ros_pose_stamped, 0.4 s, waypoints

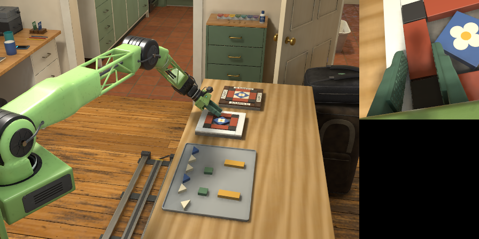R 1173 137 857, 42 -68 -60, -85 -52 0, 33. Base. Camera -309 -1047 1886, 62 61 -49, 70 -71 -1
pose: {position: {x: 1.1734, y: 0.1367, z: 0.8571}, orientation: {x: 0.781, y: -0.437, z: 0.390, w: 0.216}}
gripper: {position: 0.0335}
base: {forward: 0.0000, left: 0.0000, turn_left: 0.000}

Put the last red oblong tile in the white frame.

pose: {position: {x: 1.1734, y: 0.1367, z: 0.8563}, orientation: {x: 0.781, y: -0.437, z: 0.391, w: 0.216}}
gripper: {position: 0.0487}
base: {forward: 0.0002, left: 0.0001, turn_left: 0.000}
